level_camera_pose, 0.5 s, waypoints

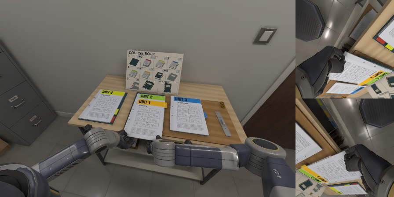R 39 546 331, -17 29 94, 5 96 -29, 0, tips 23 68 104, 22 77 127, 4 76 127, -13 78 123, -27 80 109. L -99 545 357, 49 29 82, 13 -96 26, 0, tips 22 -68 104, 21 -76 126, 4 -76 127, -13 -79 122, -28 -80 109. Base. Camera 593, 0 66 75, 100 0 0
R510636333483529594505596471000t500500500i500500500m500500500r500500500l500500500 L475636339549529582513404526000t500500500i500500500m500500500r500500500l500500500 B500500500

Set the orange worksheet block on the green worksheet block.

R510637333483529594505596472000t504517477i499486498m500485496r500498500l500499500 L475636339549528582512404526000t504482476i499515498m500515496r500506499
